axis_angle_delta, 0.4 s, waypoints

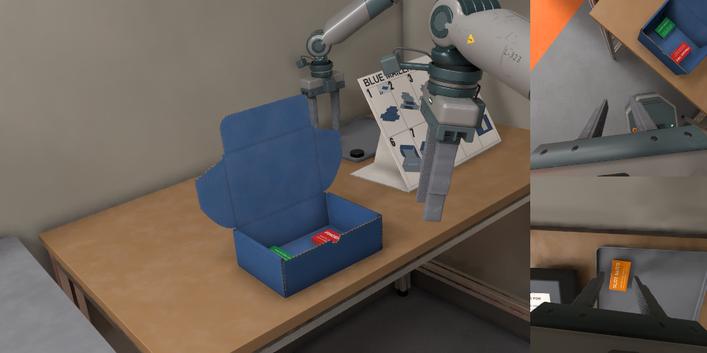R 541 -639 828, -1 0 -100, -81 -59 1, 65. L 396 288 1014, 17 0 -98, 0 -100 0, 50. Base. Camera 532 1077 1402, 11 -92 -38, -99 -8 -10

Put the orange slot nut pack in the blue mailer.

right position: -0.1 -0.1 -3.0; rotation: 0.02 -0.99 -0.11 0.4
base: 0.0 0.0 0.0
